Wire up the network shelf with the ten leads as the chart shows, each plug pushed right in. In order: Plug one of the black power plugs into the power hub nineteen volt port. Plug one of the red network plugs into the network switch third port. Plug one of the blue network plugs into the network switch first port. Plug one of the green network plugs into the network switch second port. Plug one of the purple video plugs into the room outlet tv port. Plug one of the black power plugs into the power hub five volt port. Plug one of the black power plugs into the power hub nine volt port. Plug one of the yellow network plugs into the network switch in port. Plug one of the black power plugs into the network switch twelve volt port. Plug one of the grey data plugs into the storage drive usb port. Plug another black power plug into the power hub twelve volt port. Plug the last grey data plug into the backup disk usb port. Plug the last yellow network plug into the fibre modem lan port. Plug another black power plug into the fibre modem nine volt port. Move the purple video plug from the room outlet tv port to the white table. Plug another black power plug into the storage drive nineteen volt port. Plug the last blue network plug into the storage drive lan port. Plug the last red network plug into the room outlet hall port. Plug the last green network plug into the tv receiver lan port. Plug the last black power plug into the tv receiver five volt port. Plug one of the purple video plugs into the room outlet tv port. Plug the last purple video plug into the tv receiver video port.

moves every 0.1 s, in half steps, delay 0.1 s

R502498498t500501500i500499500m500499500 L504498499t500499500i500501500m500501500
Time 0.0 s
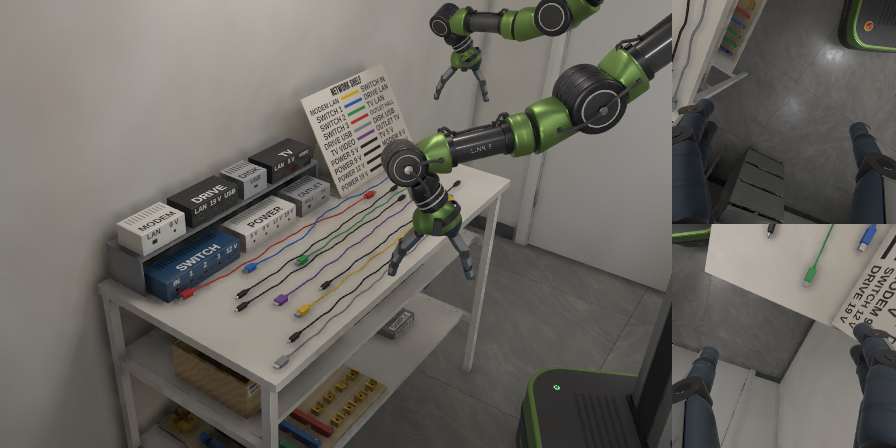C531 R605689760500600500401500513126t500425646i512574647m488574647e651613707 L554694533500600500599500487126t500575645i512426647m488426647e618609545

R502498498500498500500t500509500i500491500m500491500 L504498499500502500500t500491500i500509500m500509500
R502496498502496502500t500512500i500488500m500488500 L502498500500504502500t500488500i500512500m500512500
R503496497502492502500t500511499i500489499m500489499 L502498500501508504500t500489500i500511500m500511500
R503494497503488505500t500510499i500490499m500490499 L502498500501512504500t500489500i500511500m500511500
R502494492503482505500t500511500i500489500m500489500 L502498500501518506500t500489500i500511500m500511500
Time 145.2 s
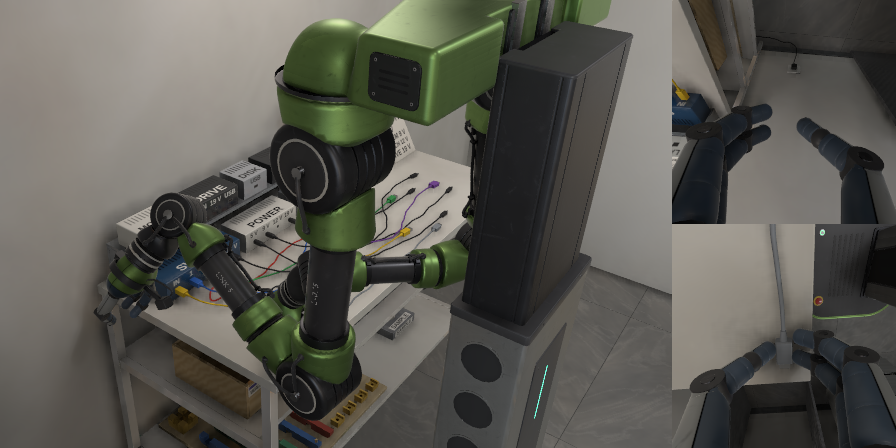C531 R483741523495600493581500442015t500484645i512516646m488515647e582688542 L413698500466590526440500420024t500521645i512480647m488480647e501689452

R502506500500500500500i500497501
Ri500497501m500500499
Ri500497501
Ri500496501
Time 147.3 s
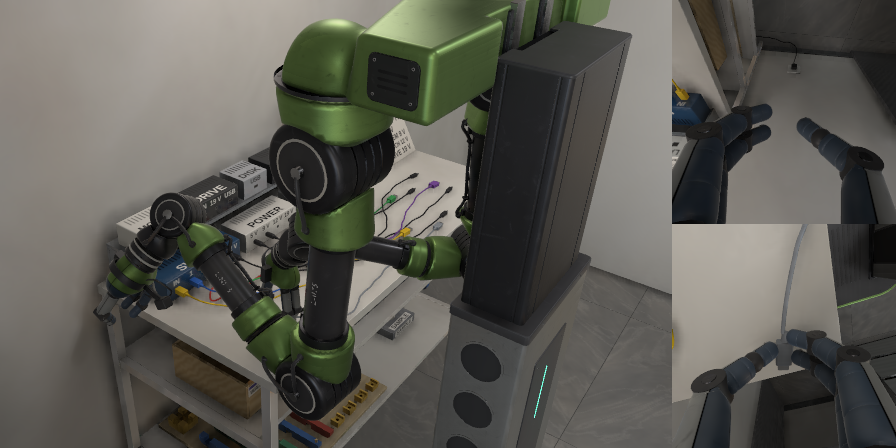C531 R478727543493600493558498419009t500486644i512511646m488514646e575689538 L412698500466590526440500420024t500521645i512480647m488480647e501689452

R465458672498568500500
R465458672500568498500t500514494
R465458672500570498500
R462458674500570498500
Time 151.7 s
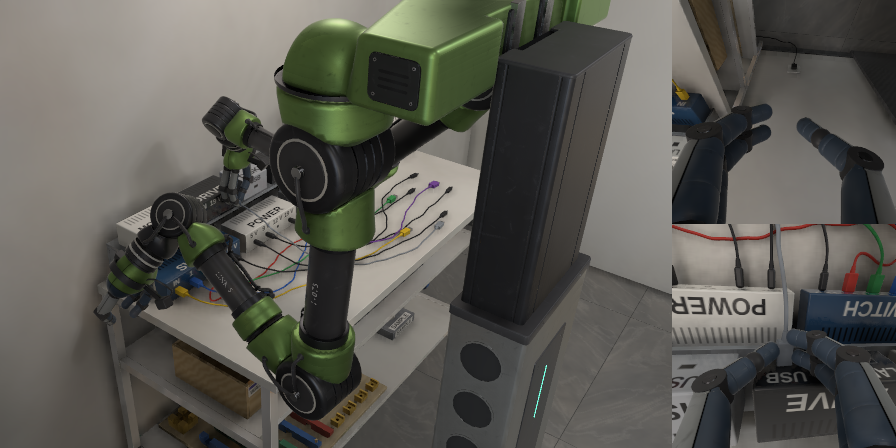C531 R448712632492599492453489412009t500487644i512511646m488514647e516664573 L413698500466590526439500421023t500521645i512481647m488481647e501689452

Rt500494501i500507500m500504499 L557510519488548499500t500497499i500503499m500503499
R500496498t500492502i500510501m500506500 L587518532484566498500t500492497i500507498m500507498
R503486495t500492502i500511501m500507500 L610526539480578498500t500503502i500497501m500497501
R512470491503502503500i500509501m500504501 L622528542480584498500t500504502
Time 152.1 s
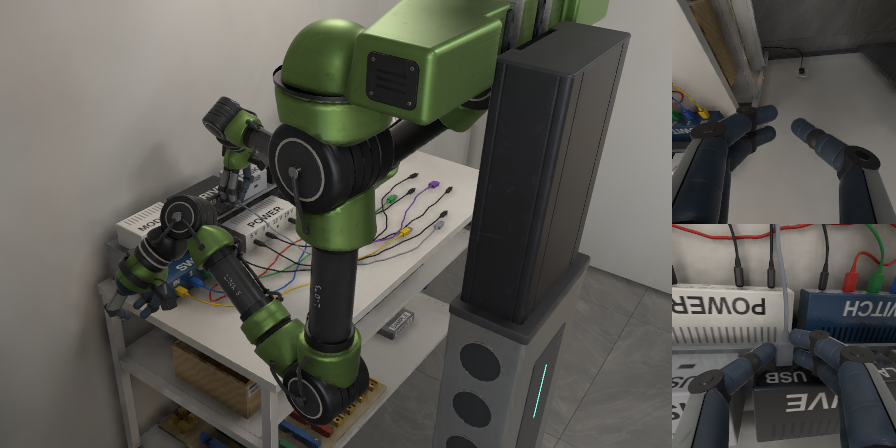C531 R448712632491599492453489412017t500482645i512515646m488517646e517664573 L419699503472592527424497435012t500515643i512486645m488486645e505689448

R540454476509504506500t500498500i500503500 L626528543478586497500
R570444463514506511500t500501500i500499500 L628528543478588497500
R606448448520510519500m500499500 L627530545478588497500
R633458438525514524500t500501500i500498500 L627530545479588495500
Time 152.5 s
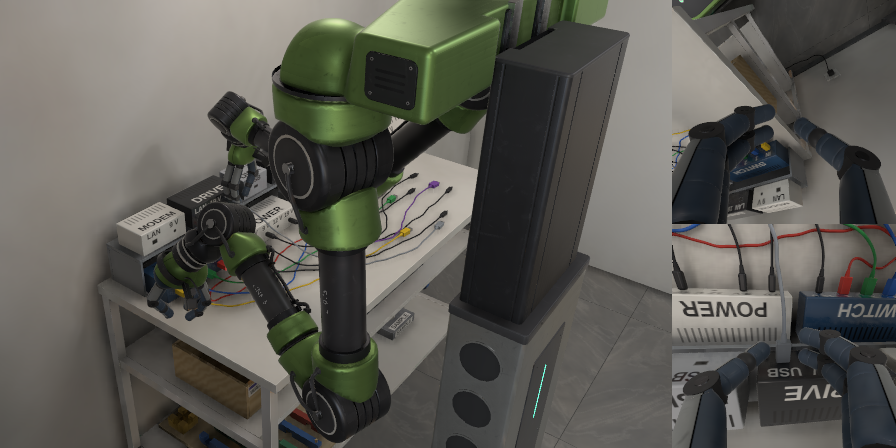C531 R452706629488599496452491413027t500478646i512522647m488521647e521669570 L438704510486596525403492475019t500519645i512483646m488483646e512688439

R653470430529516527500 L627530547481588496500
R660474428529516527500 L625530545481586496500
R651476430529516525500 L619530544481582496500
R635480438526514522500 L608528539482574496500
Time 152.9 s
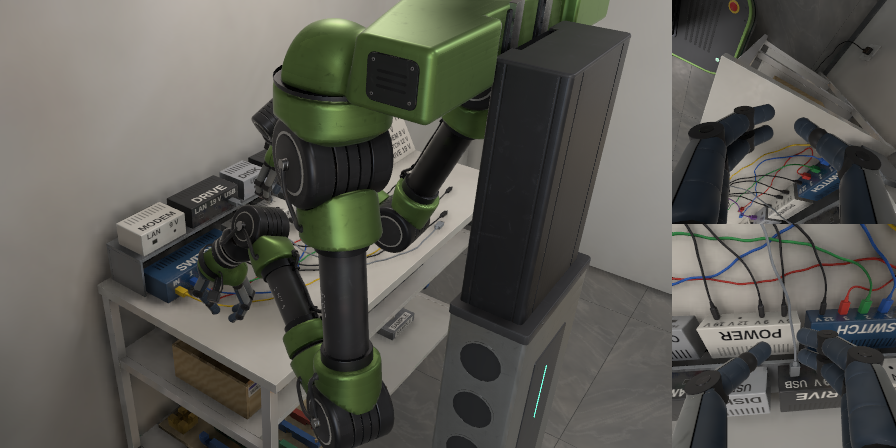C531 R474701620474596512446496416025t500479646i512521646m488521647e543683555 L458709518498599517403494523019t500519645i512483646m488483646e512687432

R605486452521510517500 L585522532486560497500
R573492467513508513500 L559518522490542498500
R541496481 L534512512495524497500
R521498490503502503500
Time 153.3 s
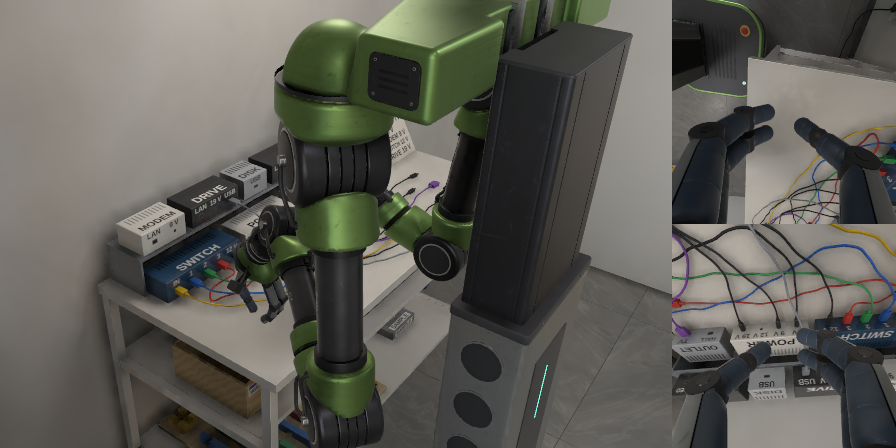C531 R492698612465590525441500419025t500479646i512520646m488521647e565689541 L474713523504600507418499557019t500519645i512483646m488483646e509687432

hold
L502500500500502500500
hold
hold
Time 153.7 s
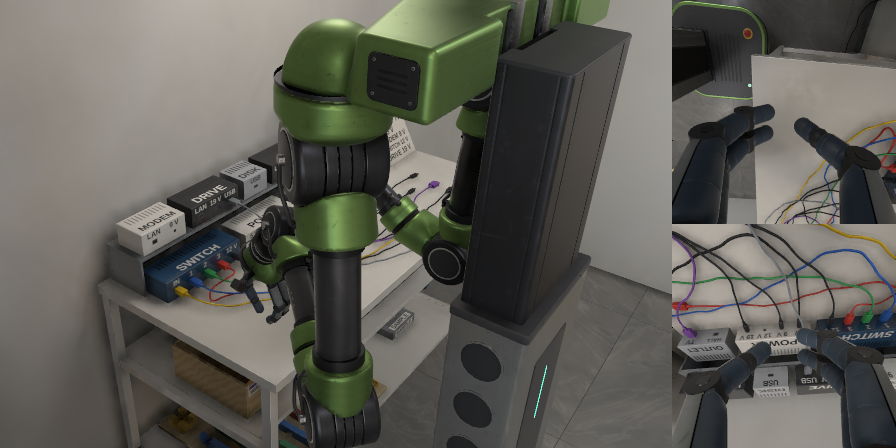C531 R494698612464590527441500419025t500479646i512520646m488521647e566689540 L475714524505600506420500560019t500519645i512483646m488483646e508687432

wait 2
B500499500
B500495500
B500489500
L504498501 B500482500
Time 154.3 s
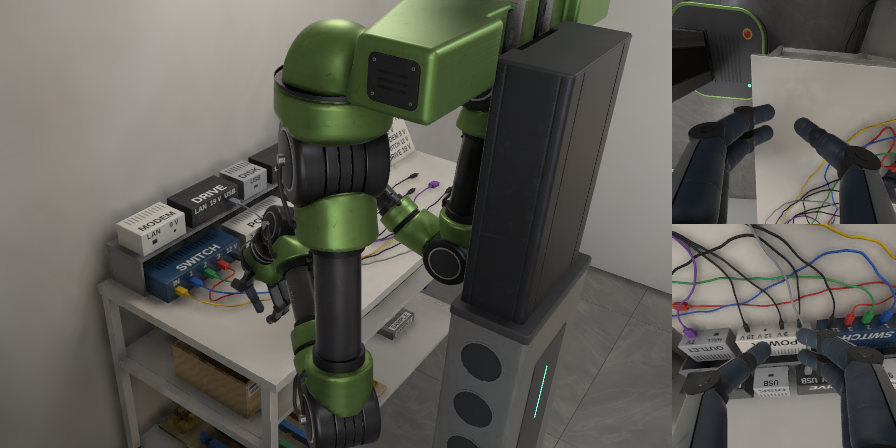C531 R494698612465590527441501419025t500479646i512520646m488521647e568689542 L475714525505600506420500560019t500519645i512483646m488483646e510687433

B500476499
B500471499
B500465500
R502500500 B500460500
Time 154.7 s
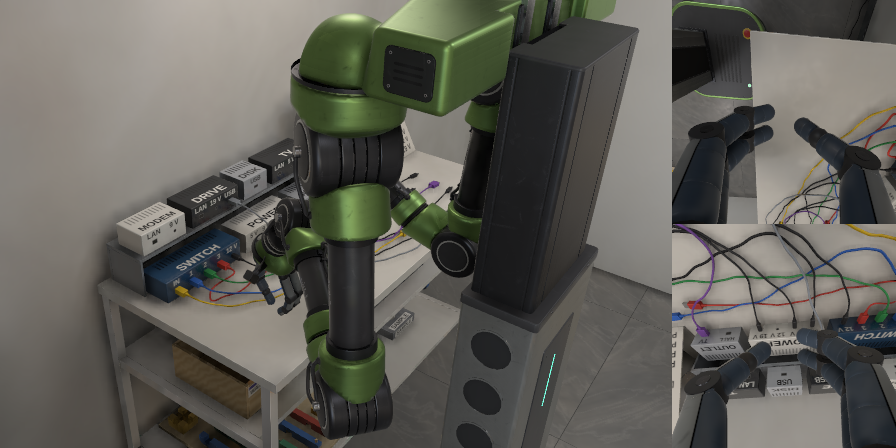C531 R501698621465590527441500420025t500479646i512520646m488521647e575689551 L482713534505600506420500560019t500519645i512483646m488483646e517687443

B500455500
B500451499
B500446499
B500442499
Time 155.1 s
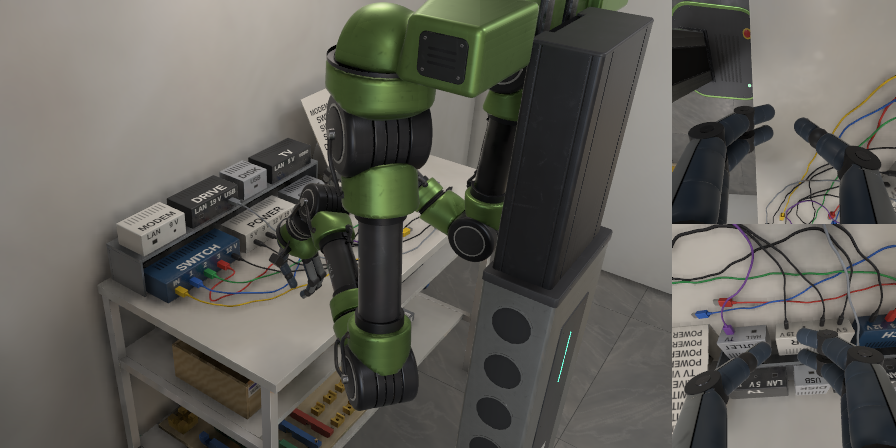C531 R513698637465590527440500420025t500479646i512520646m488521647e588689568 L494713549505600506420500560019t500519645i512483646m488483646e529687460

B501439500
B501436500
B500433499
B500431499
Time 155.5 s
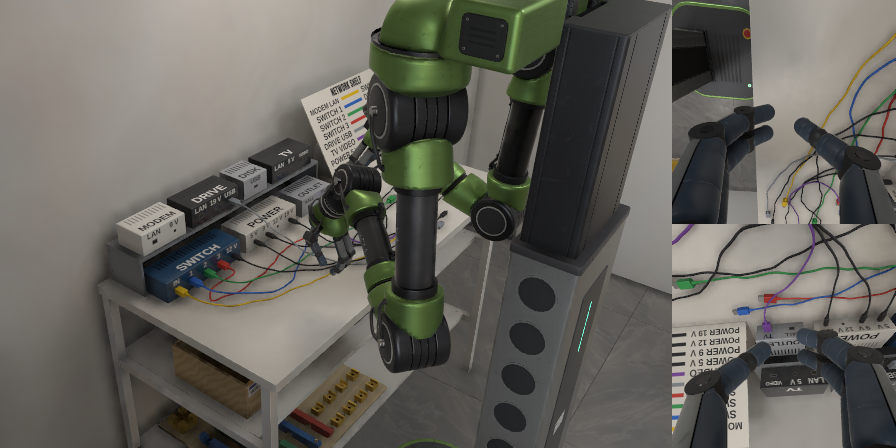C531 R527698656465590527440500420025t500479646i512520646m488521647e599689584 L508713568505600506420500560019t500519645i512483646m488483646e541687476

B500429499
B500428500
B500427500
B501427499
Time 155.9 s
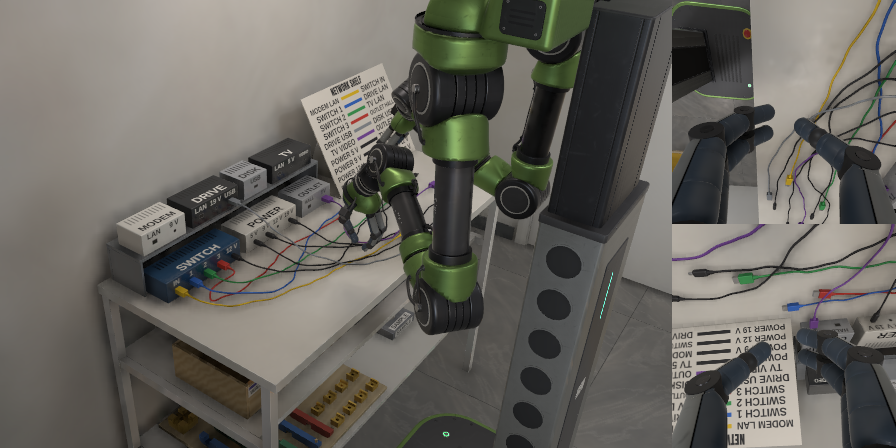C531 R548698683465590527440500420025t500479646i512520646m488521647e622689615 L528713596505600506420500560019t500519645i512483646m488483646e564687507

B501428499
B500429499
B500430500
B500431500
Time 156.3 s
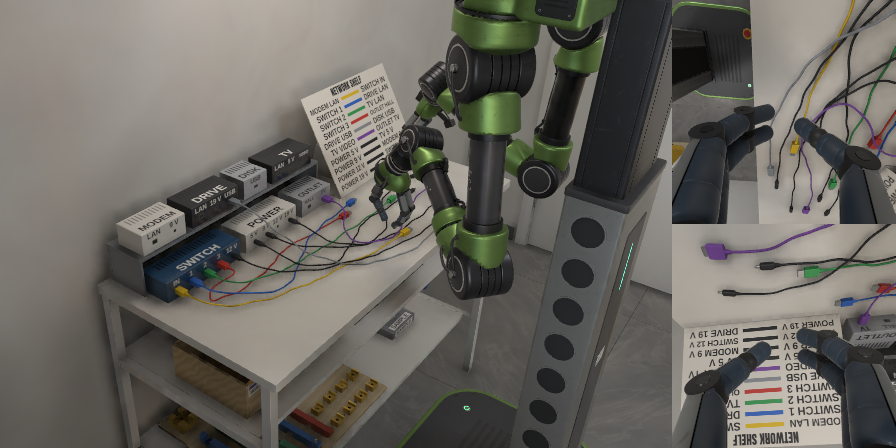C531 R566698709465590527440500420025t500479646i512520646m488521647e641689639 L547714621505600506420500560019t500519645i512483646m488483646e582687531

B500434499
B500437499
B501440499
B501443500
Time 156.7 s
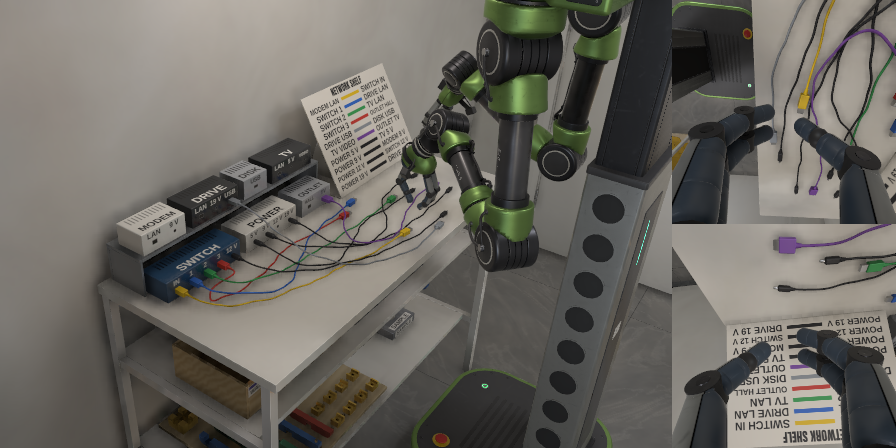C531 R582698728465590527440500420025t500479646i512520646m488521647e653689656 L562713641505600506420500561019t500519645i512483646m488483646e594687548

B500448500
B500452500
B500457499
B500462499
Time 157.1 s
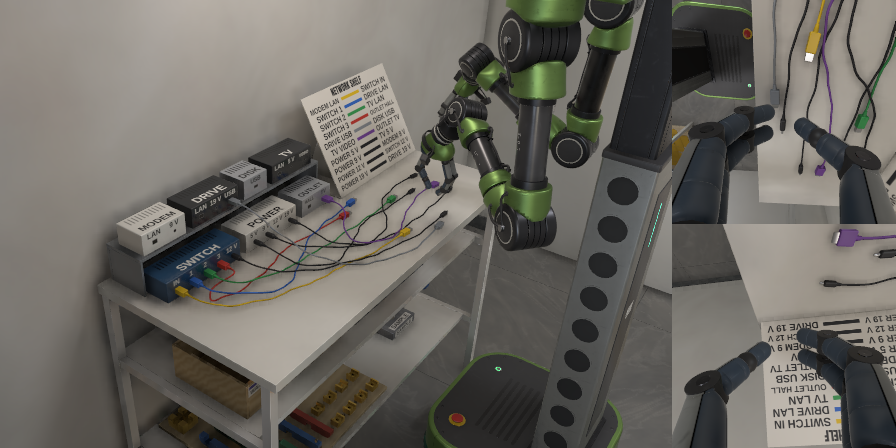C531 R595698747465590527440500420025t500479646i512520646m488521647e667689674 L575713659505600506420500561019t500519645i512483646m488483646e608687566

B500468500
B500473500
B500479500
B500484500
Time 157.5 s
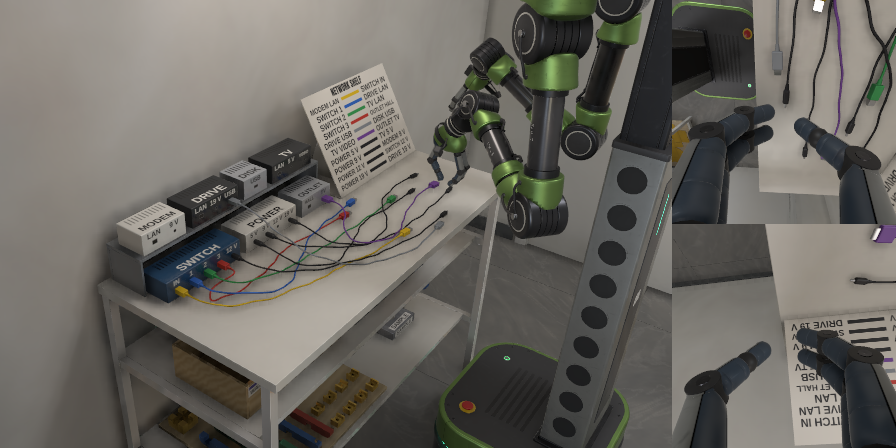C531 R605698759465590527440500420025t500479646i512520646m488521647e677689687 L585713672505600506421500561019t500519645i512483646m488483646e618687580

B500490500
hold
hold
hold
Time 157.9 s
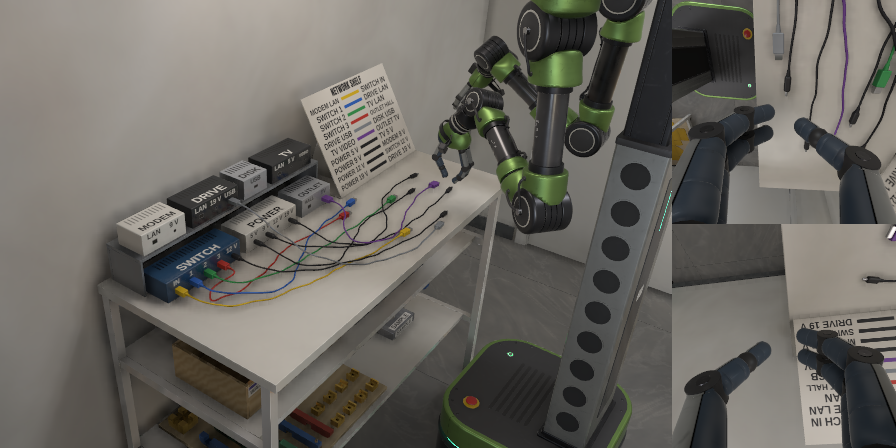C531 R607698762465590527440500420025t500479646i512520646m488521647e679689689 L587713675505600506421500561019t500519645i512483646m488483646e619687582

hold
hold
hold
L499510496
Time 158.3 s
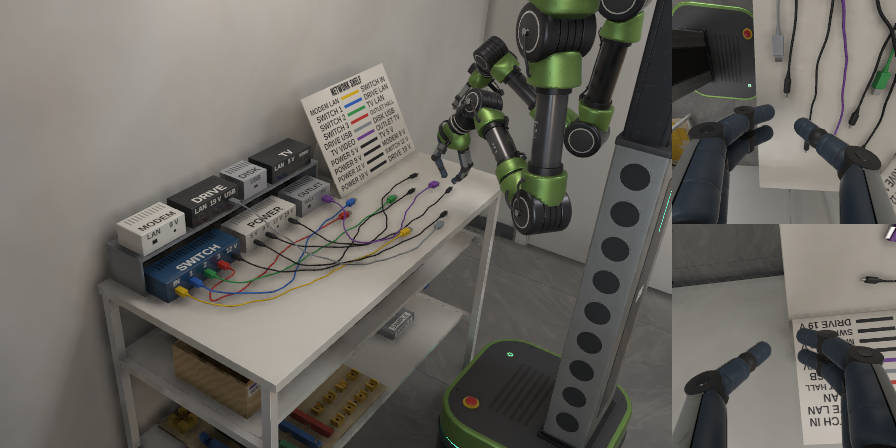C531 R607698762465590527440500420025t500479646i512520646m488521647e679689689 L587713674505600506421500561019t500519645i512483646m488483646e619687582

L492526490
L479558483500498500500
L472584477
L474590480
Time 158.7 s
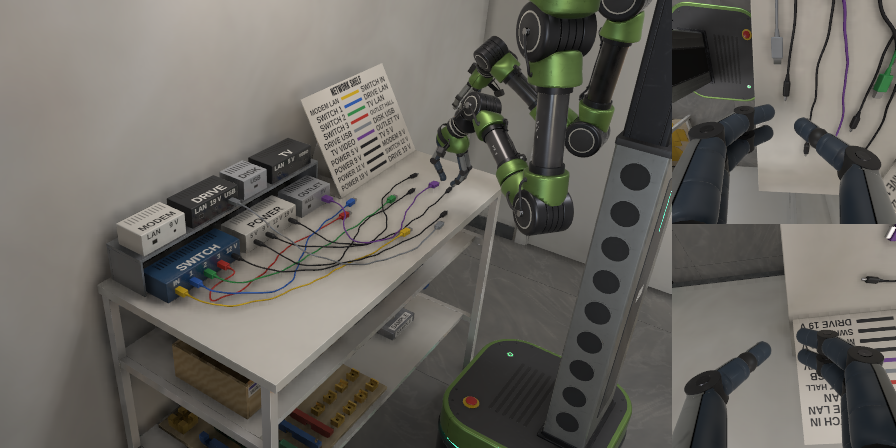C531 R607698762465590527440500420025t500479646i512520646m488521647e679689689 L586717673505600506420500561019t500519645i512483646m488483646e620686580

L483580484
L492560490
L497540495
hold
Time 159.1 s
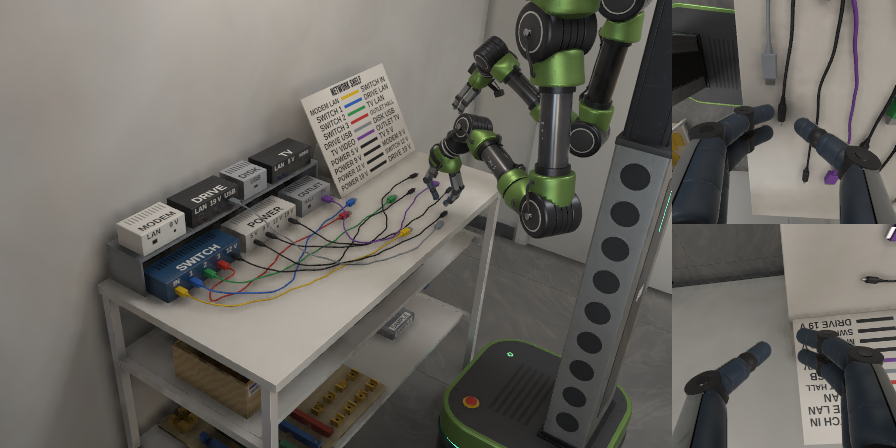C531 R607698762465590527440500420025t500479646i512520646m488521647e679689689 L582731671505600506420501560019t500519645i512483646m488483646e623685576

hold
hold
hold
L511512507502498500500
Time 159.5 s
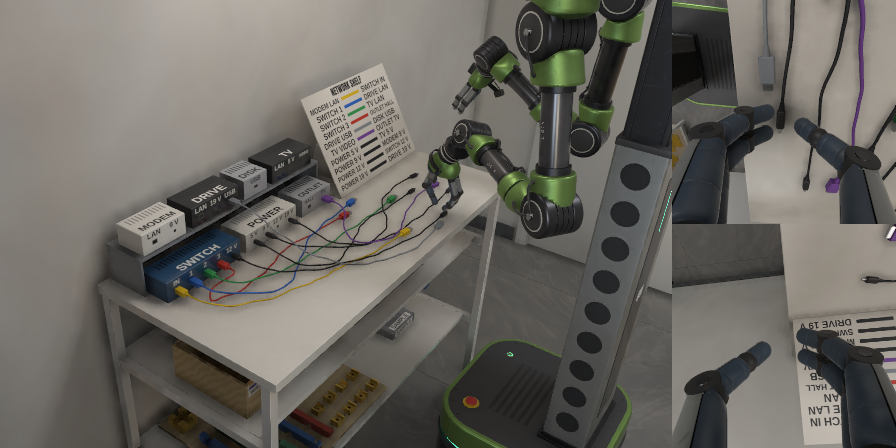C531 R607698762465590527440500420025t500479646i512520646m488521647e679689689 L582733671505600506420500560019t500519645i512483646m488483646e623685576

L517524514
L519538517
L514542511
L507540506
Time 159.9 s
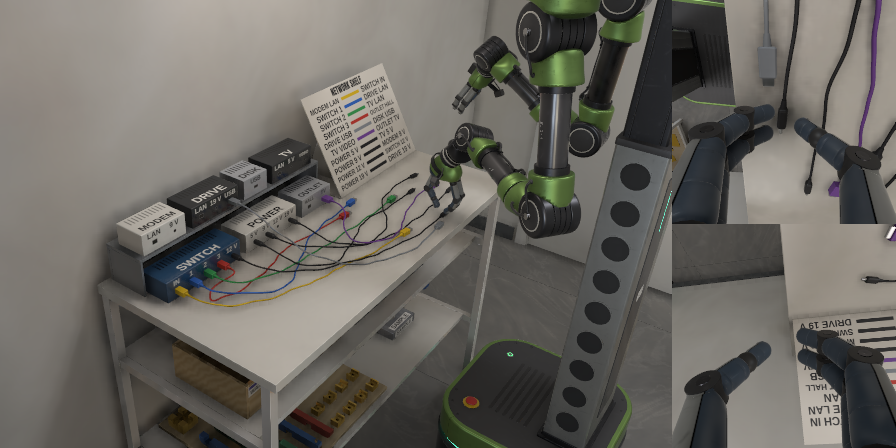C531 R607698762465590527440500420025t500479646i512520646m488521647e679689689 L584738673505600507420500559019t500519645i512483646m488483646e622686577

L504534501t500496500i500504500m500504500
L502524500
Lt500496500i500505500m500505500
Lt500496500m500505500
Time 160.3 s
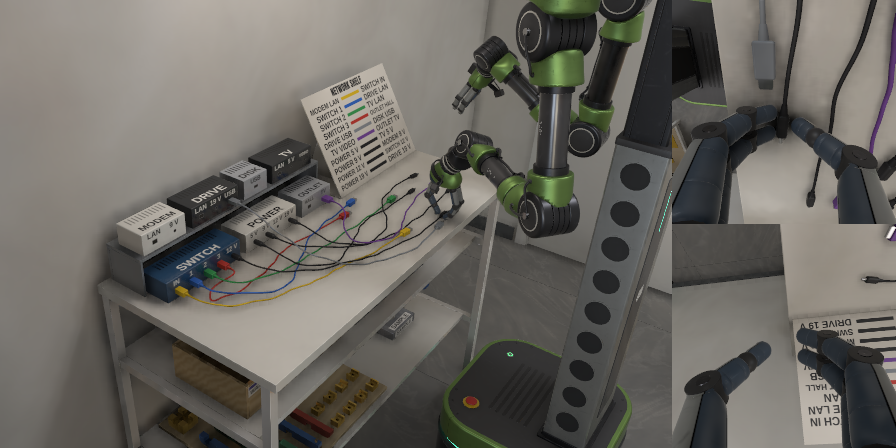C531 R607698762465590527440500420025t500479646i512520646m488521647e679689689 L584741673505600507419500559013t500516645i512485646m488486646e622686577

Lt500496500i500504500m500505500
Lt500501500i500504501m500501500
Lt500499500i500499501m500501500
Lt500493497i500504498m500506497
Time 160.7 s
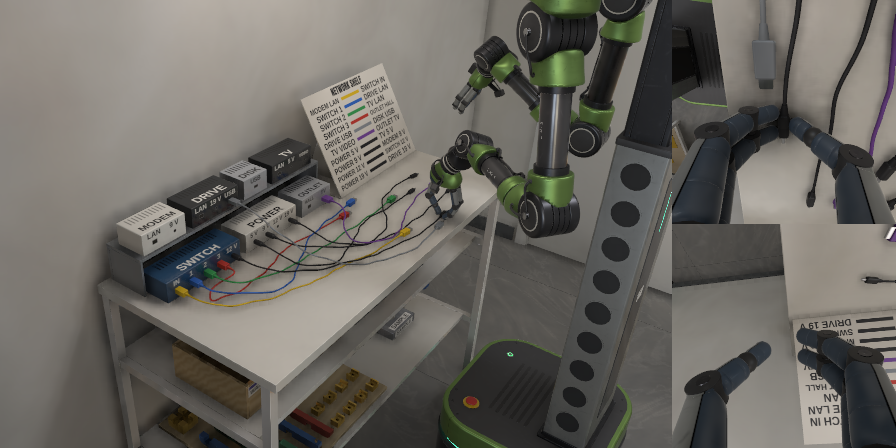C531 R607698762465590527440500420025t500479646i512520646m488521647e679689689 L584741673505600507419500559010t500514646i512487646m488488647e622686577

Lt500485493i500509496m500512495
Lt500481491i500514495m500515493
L502502498t500483492
L500490498500498500500m500515494
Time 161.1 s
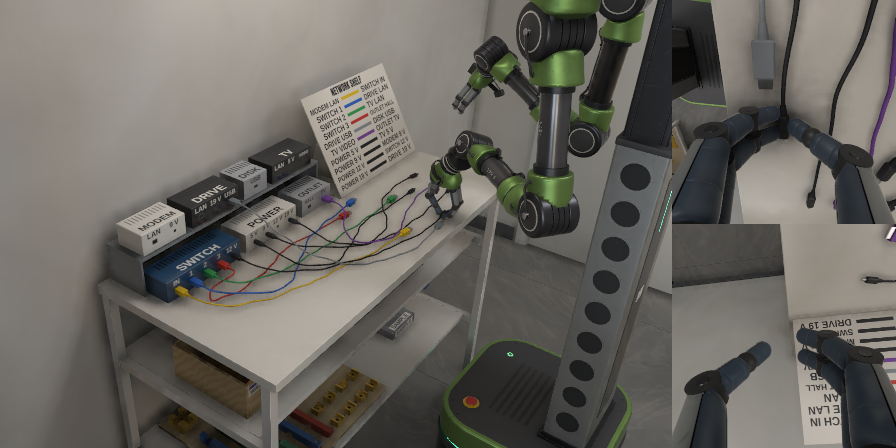C531 R607698762465590527440500420025t500479646i512520646m488521647e679689689 L584742673505600507419500559006t500511644i512487645m488489646e622686577

L497472497500494500500
L479450491500484500500
L455434482502472498500t500489496i500509497m500511496
L413446466501458496500
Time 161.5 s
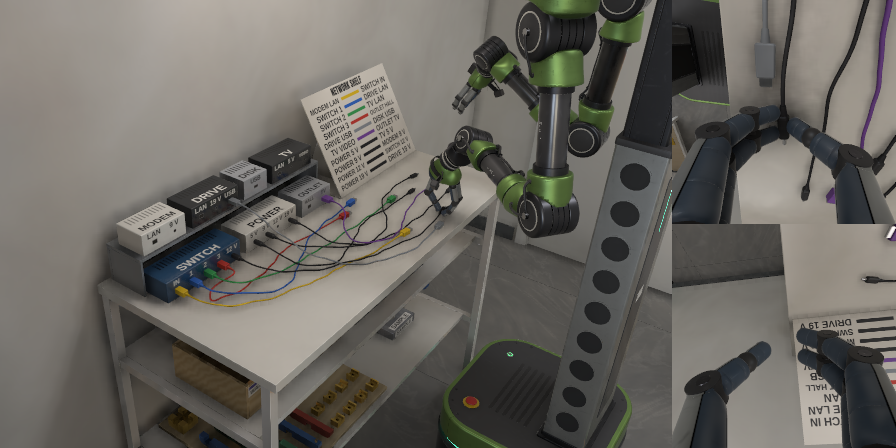C531 R607698762465590527440500420025t500479646i512520646m488521647e679689689 L582736673505600507416500554006t500511644i512487646m488489646e622686578

L378466452501446496500
L353486442499438496500t500487495i500511496m500512495
L342496437499434496500t500485493i500512495m500513494
L336500436499432496500t500484492i500514494m500515493
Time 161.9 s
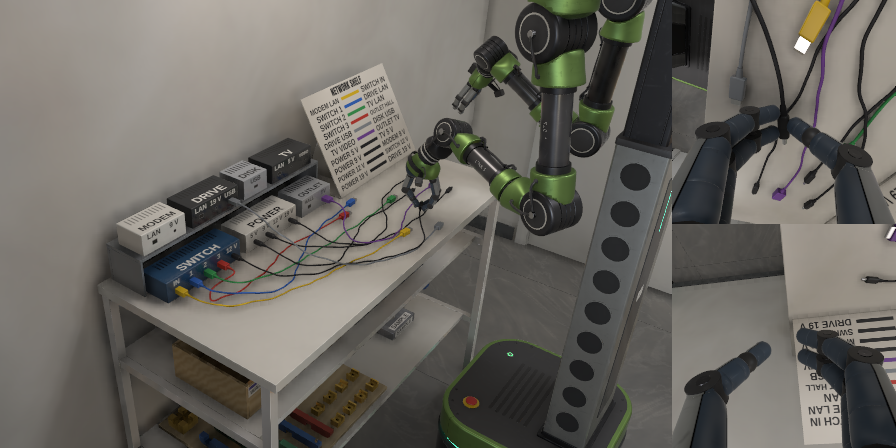C531 R607698762465590527440500420025t500479646i512520646m488521647e679689689 L561732665505599509403503526006t500511645i512487646m488489647e625687585

L334502436501430496500
L334502436500430498500
L335502434498430498500
L332500435498432498500
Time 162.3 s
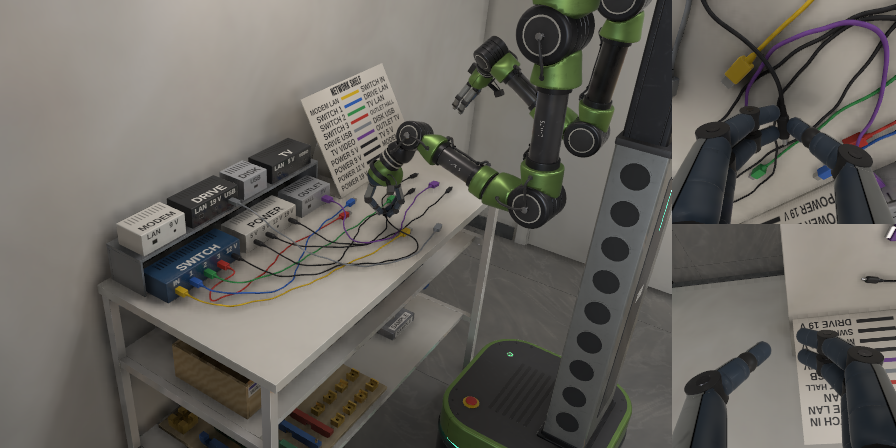C531 R607698762465590527440500420025t500479646i512520646m488521647e679689689 L536732655504599512401506489006t500511644i512487646m488489646e618689597

L332500435499432496500
L332500435499432496500
L334500436499432496500
L334500436499432496500
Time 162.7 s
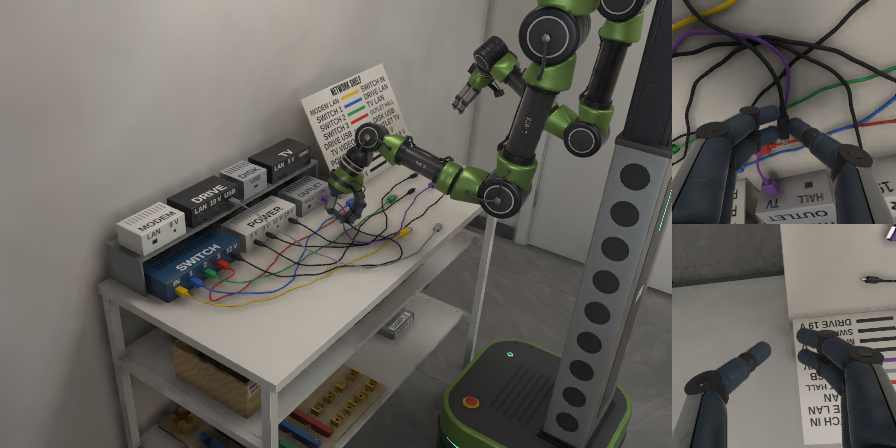C531 R607698762465590527440500420025t500479646i512520646m488521647e679689689 L513733646503599513410508458006t500511644i512487646m488489646e605688605

L339502441498434498500
L361510462498446498500
L390520487498460500500
L426522508500476500500
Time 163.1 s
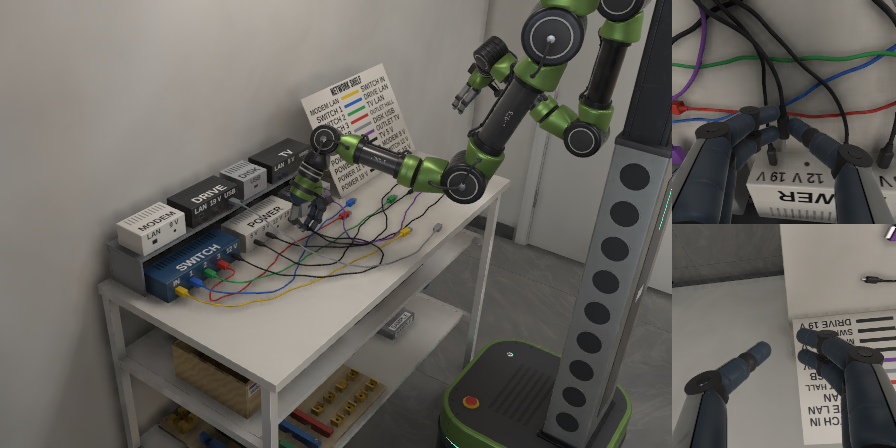C531 R607698762465590527440500420025t500479646i512520646m488521647e679689689 L487735638501599514430511429006t500511644i512487646m488489646e580681612

L456518515
L477510511500494502500
Lt500488494i500512494m500513494
Lt500491496i500510495m500511495
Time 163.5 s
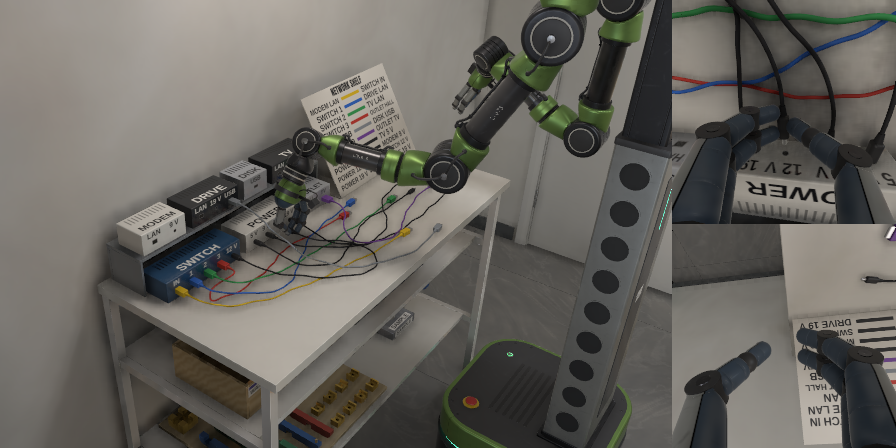C531 R607698762465590527440500420025t500479646i512520646m488521647e679689689 L481737639500599514434510425006t500511644i512488646m488489646e573678615

Li500510496
Li500509496m500510496
Lt500489496
hold
L498498502500504498500
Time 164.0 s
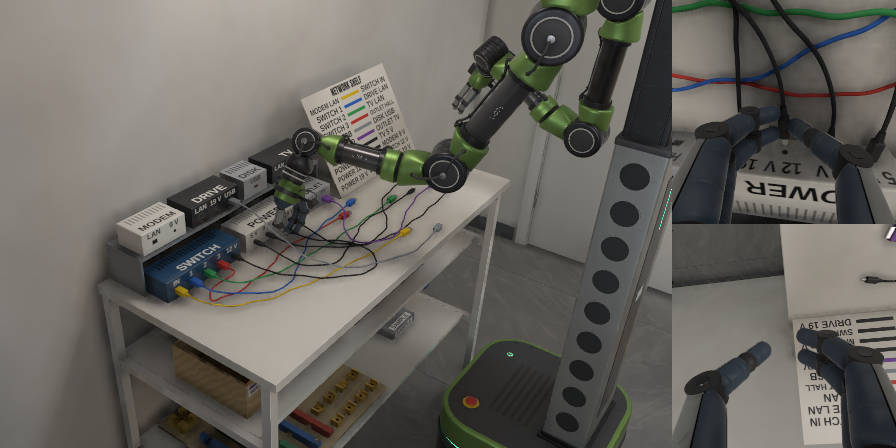C531 R607698762465590527440500420025t500479646i512520646m488521647e679689689 L481737640500599513434510425006t500512644i512488645m488490646e573678615

L493498503501508496500
L488498506501510496500
L488498506
L488498508
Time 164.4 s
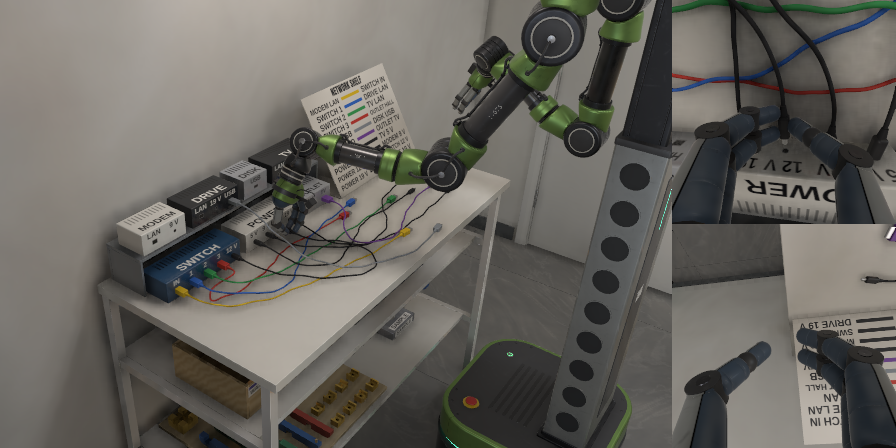C531 R607698762465590527440500420025t500479646i512520646m488521647e679689689 L479737640502599514432512428006t500512645i512488645m488490646e571676615

L490498508
L490498508
L490498508
L490498510i500510496
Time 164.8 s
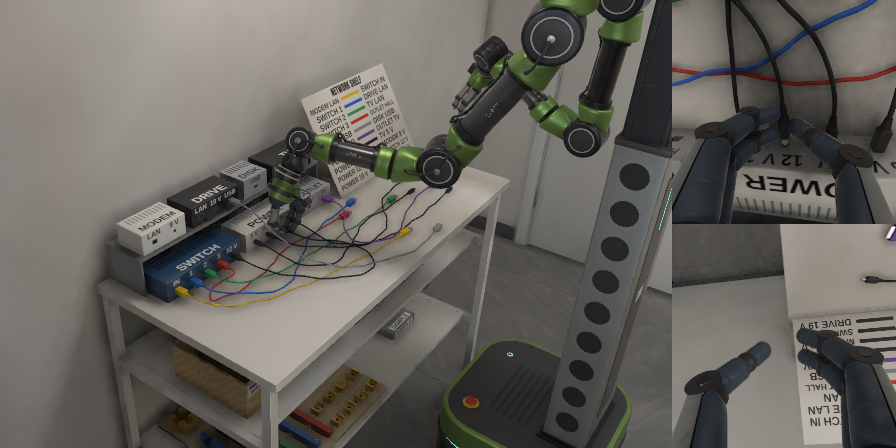C531 R607698762465590527440500420025t500479646i512520646m488521647e679689689 L478737641503599514431512428006t500512645i512488645m488490646e569676616

L488498509t500487495i500512496m500512495
L485498511t500485494i500513495m500514494
L483498512t500485493i500514494
L482496514
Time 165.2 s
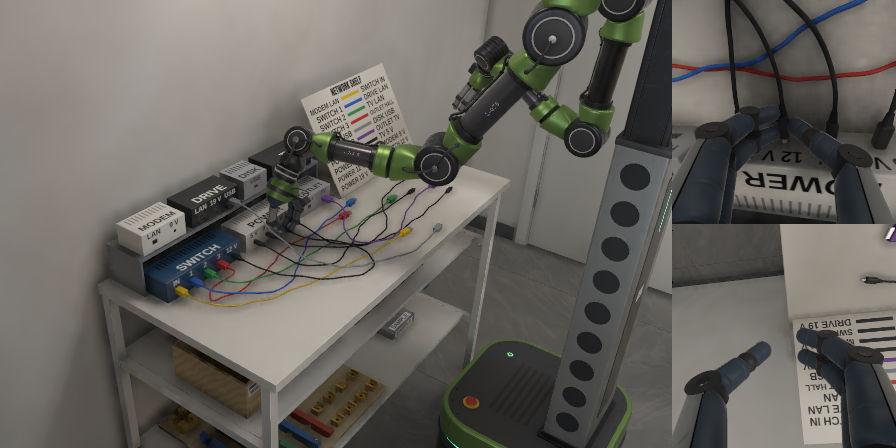C531 R607698762465590527440500420025t500479646i512520646m488521647e679689689 L477737642503599513431512428006t500511644i512487646m488489646e567674617

L480496516
L480498514
L480498516t500484492i500513495
L478498517
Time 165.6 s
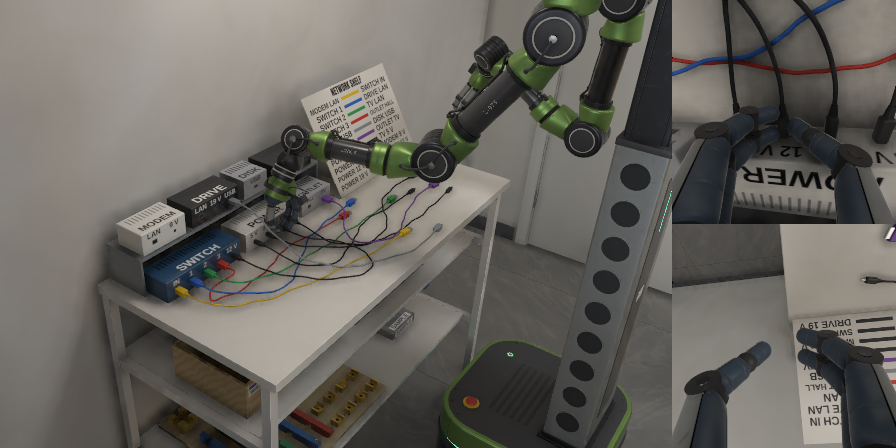C531 R607698761465590527440500420025t500479646i512520646m488521647e679689689 L475737643504599513431512428006t500511644i512487646m488489646e565673618

L475498521
hold
L500500502500500500500
L500500502502500502500
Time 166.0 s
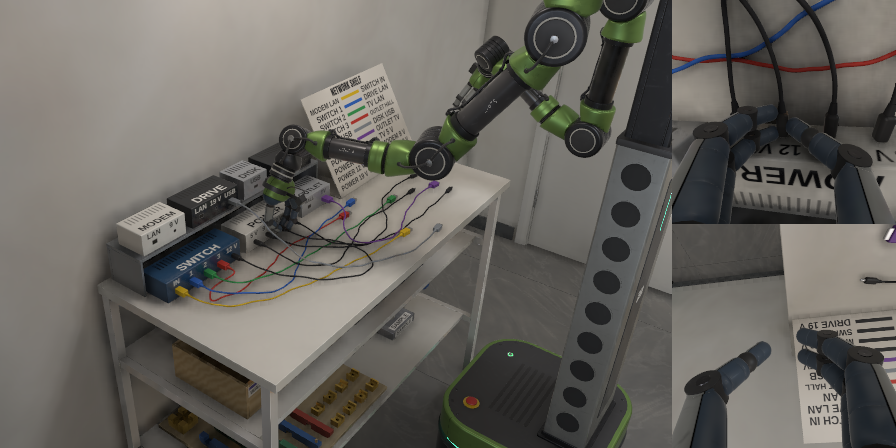C531 R607698761464589527440500420025t500479646i512520646m488521647e679689689 L475737643504599513431512428006t500510644i512485646m488488646e564672618

L500500502
hold
hold
hold
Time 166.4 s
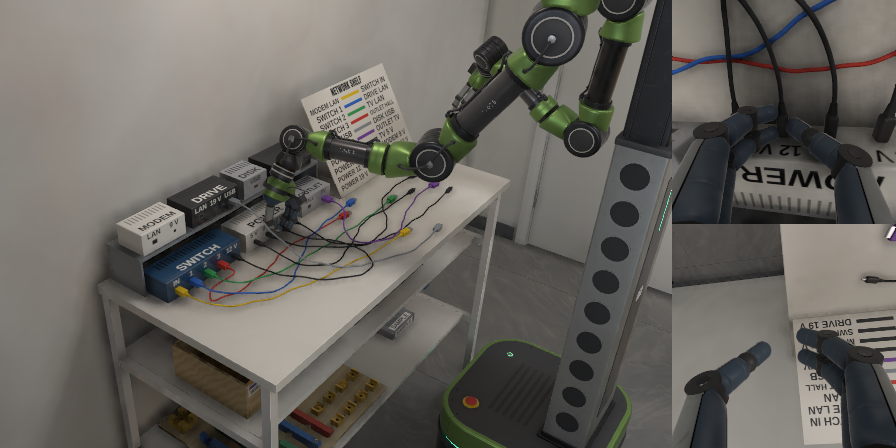C531 R607698762465590527440500420025t500479646i512520646m488521647e679689689 L475737643504599513431512429006t500510644i512486646m488489646e565673618

L499496506503498503500t500489495i500510496m500511496
Lt500497499i500503499m500503499
L501498504t500501500i500499500m500499500
L503496503502500502500t500502500i500498500m500498500
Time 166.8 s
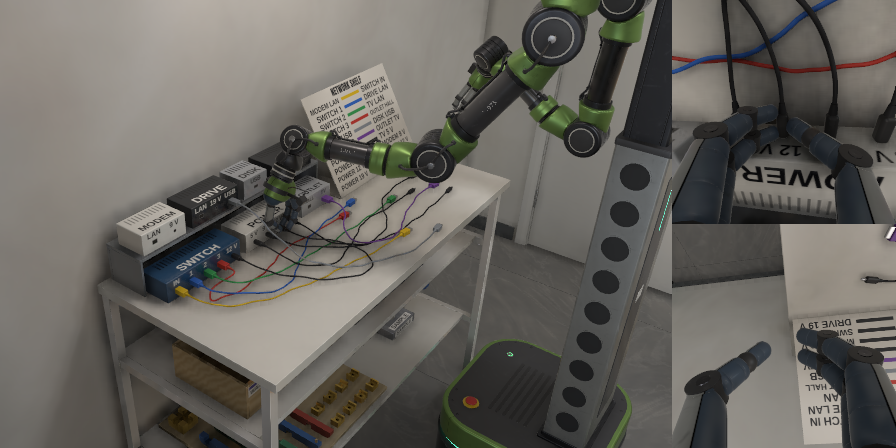C531 R607698762465590527440500420025t500479646i512520646m488521647e679689689 L475737643503599514431512428008t500512644i512485646m488488647e566673618

L506484499500502502500t500503500i500497500m500496500
L515468497500506502500i500497500
L548454497500518502500i500499500m500497500
L585450497501532504500t500503500i500498500m500494500
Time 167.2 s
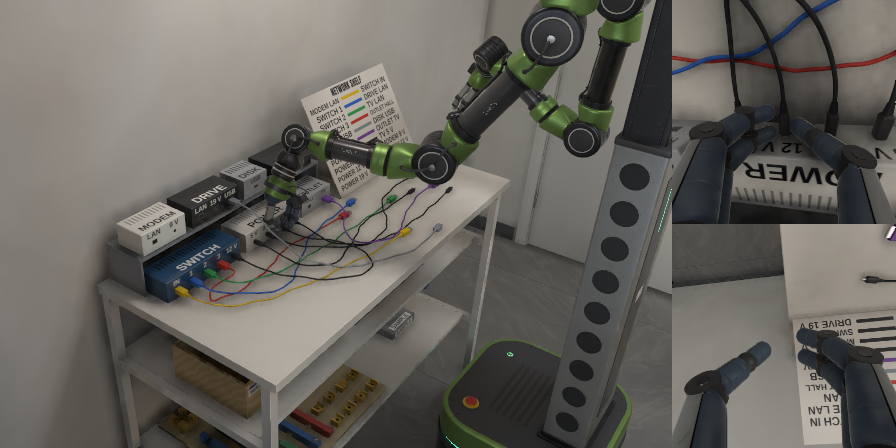C531 R607698762465590527440500420025t500479646i512520646m488521647e679689689 L476736643503599514431512429014t500515644i512482646m488485647e567674617

L627460502501546504500t500505501i500498500
L654474510501556506500t500505501
L673488515501560506500t500504501i500498500
L678494518501564506500
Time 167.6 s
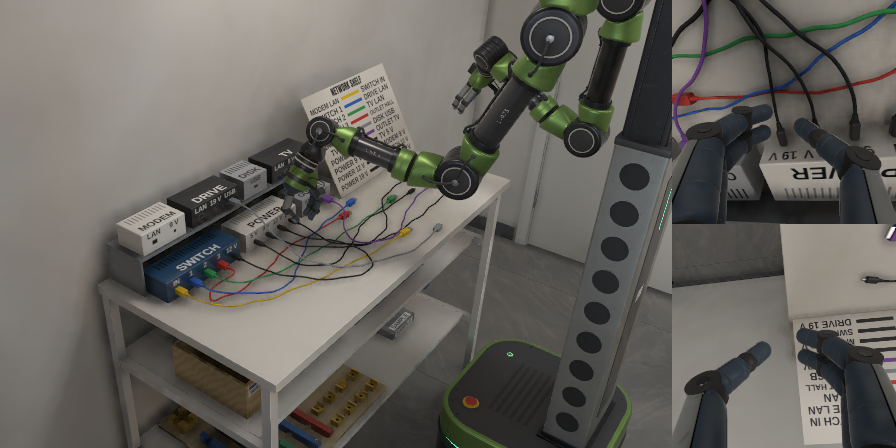C531 R607698762465590527440500420025t500479646i512520646m488521647e679689689 L495729644503599513415509448022t500519645i512480647m488480647e590685611

L680496519501564504500t500502500
L680496519501566504500
L682496519501566504500
L682496519501566504500
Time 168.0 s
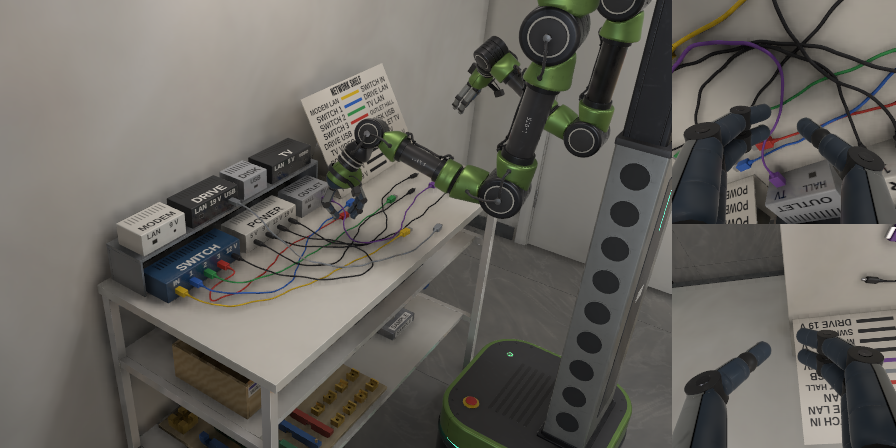C531 R607698762465590527440500420025t500479646i512520646m488521647e679689689 L522729647504599512402506480025t500522645i512479647m488479647e613689600

L680496519501566506500
L680498519501566506500
L680498519501566504500
L676500518501564504500
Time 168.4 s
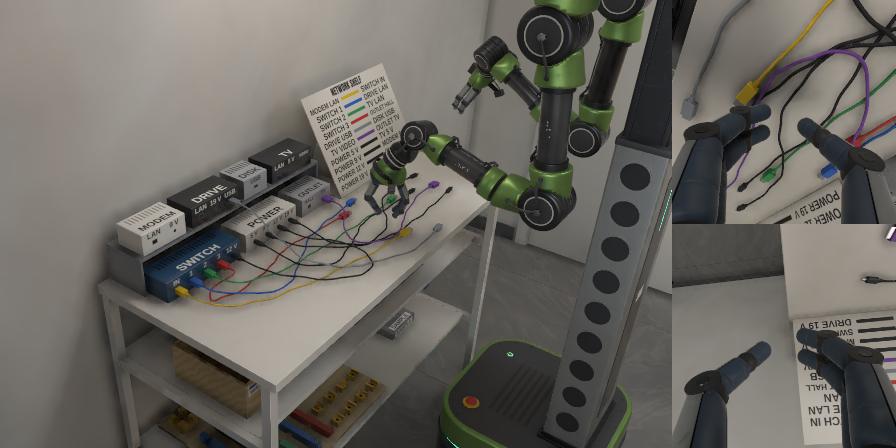C531 R607698762465590527440500420025t500479646i512520646m488521647e679689689 L550728651504599510401502515026t500522645i512479647m488479647e631686584

L658506516502558502500
L633516512502548502500
L589526506502534500500
L549530503502520500500
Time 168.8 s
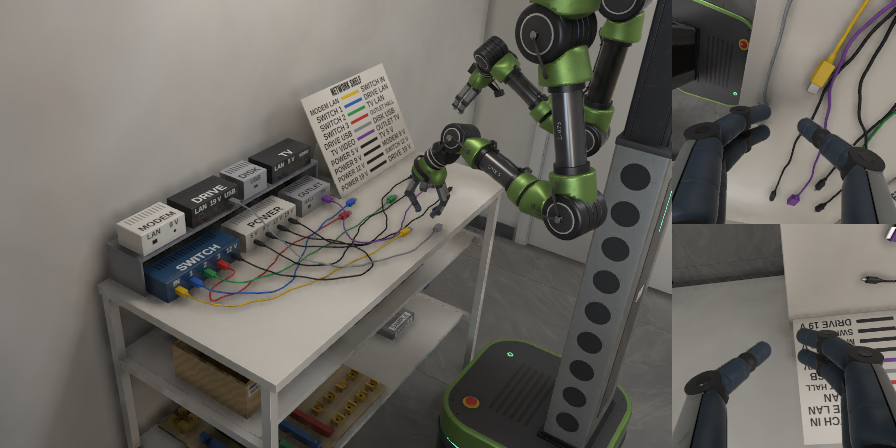C531 R607698762465590527440500420025t500479646i512520646m488521647e679689689 L574729654504600508410500544026t500522645i512479647m488479647e634681568

L520522501
hold
hold
hold
